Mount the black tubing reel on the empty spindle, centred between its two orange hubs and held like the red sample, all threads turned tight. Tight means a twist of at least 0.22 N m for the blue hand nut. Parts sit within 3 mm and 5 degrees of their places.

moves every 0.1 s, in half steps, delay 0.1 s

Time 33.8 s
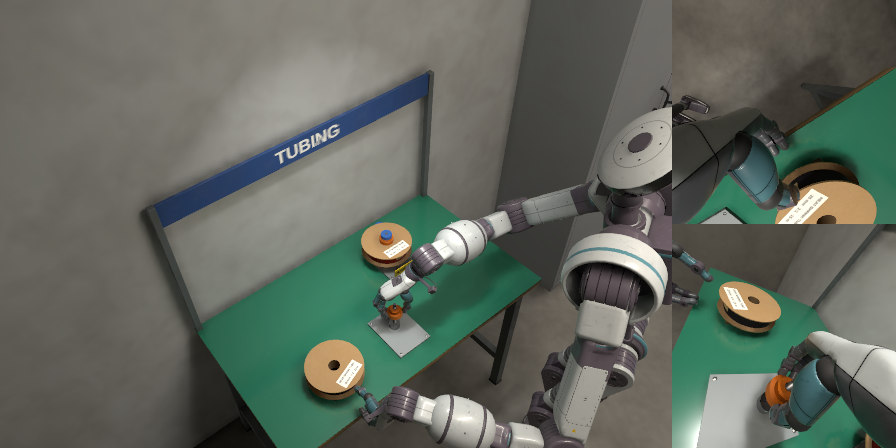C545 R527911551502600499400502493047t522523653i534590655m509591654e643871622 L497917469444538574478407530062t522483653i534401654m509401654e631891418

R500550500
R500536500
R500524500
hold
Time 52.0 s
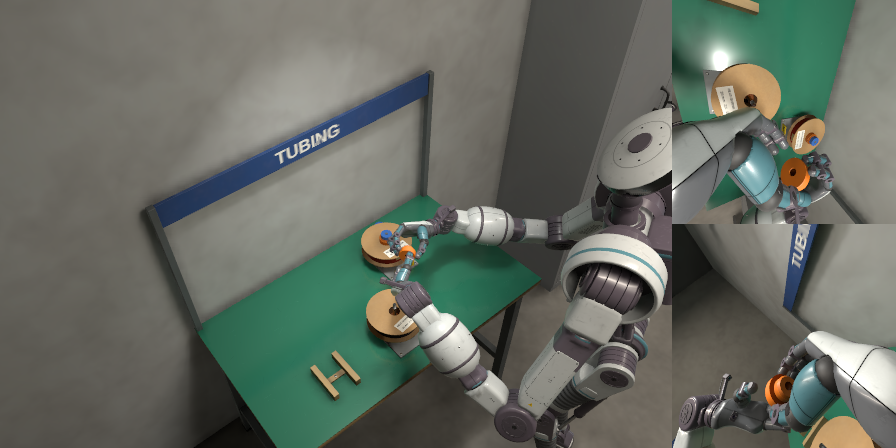C545 R539859575479500402405475521047t523524653i534592654m509590654e686892620 L537859561521500598525403495066t521485653i533399654m509398654e606893446

L506498530
L505500518
L503500510
hold
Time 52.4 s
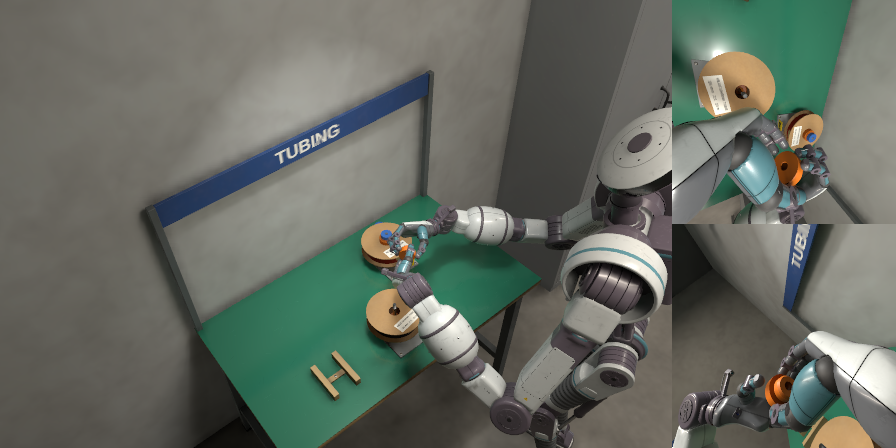C545 R539859574479500402405475521047t523524653i534592654m509590654e686892620 L538859567521500598525403495066t521485653i533399654m509398654e605894449

hold
hold
L500500500499500503500t500497500i500504500m500503500
Lt500495500i500505500m500505500
Li500505500
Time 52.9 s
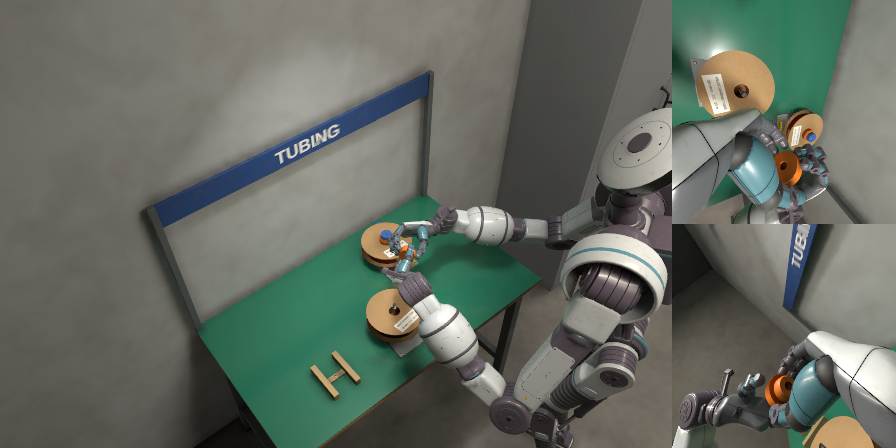C545 R539859574479500402405475521047t523524653i534592654m509590654e686892620 L538859568521500598526403495065t521484653i533400654m509399654e605894449

Lt500496500i500505500m500504500
Lt500496500i500504500m500504500
Li500504500m500504500
Rt501520496 Lt500497500i500504500m500504500
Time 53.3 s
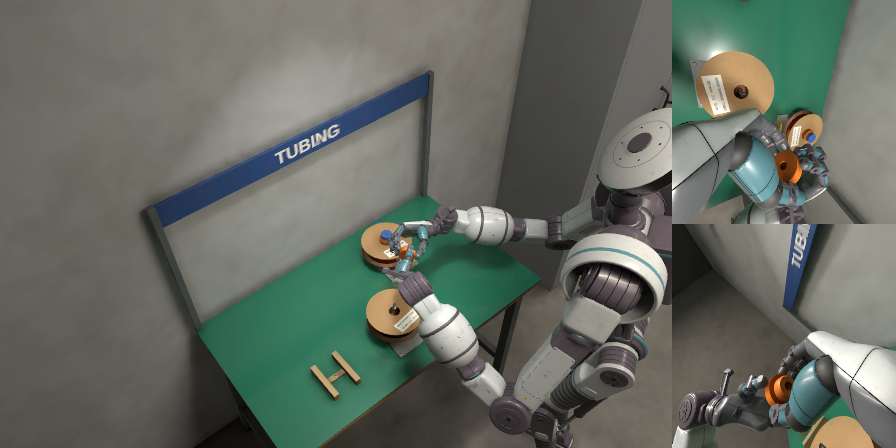C545 R539859574479500402405475521047t523524653i534592654m509590654e686892620 L538859568521501598526404495052t521479653i533407654m509405654e605894449

Lt500502500i500499500m500504500
Lm500504500
Lt500499500i500501500m500499500
Lt501490499i500505499m500503499
Lt501482498i499509499m500506498
